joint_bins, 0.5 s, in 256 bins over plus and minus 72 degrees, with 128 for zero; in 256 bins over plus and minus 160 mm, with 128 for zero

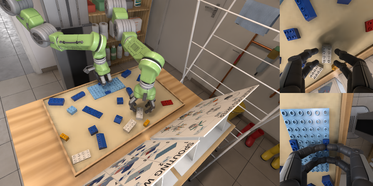R joints -31 -35 67 76 137 132 -16, 362 -5 860, 0 11 -99, -100 0 0, 1, tips 18 -9 130, 18 9 130, -18 6 130, -18 -6 130. L joints -16 39 23 37 137 123 21, 640 41 899, 0 0 -100, 66 75 0, 42, tips 18 29 146, 18 -29 147, -18 -29 147, -18 29 147. Torso joints 726. Base. Camera 933 -294 1448, -48 51 -71, 61 78 15

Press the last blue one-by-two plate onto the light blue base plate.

128 128 128 128 128 128 128 0 128 128 128 128 128 128 128 128 128 128 128 128 128 129 122 127 133 120 133 84 128 128 128 128 128 128 128 128 128 128 128 128 128 128 128 128
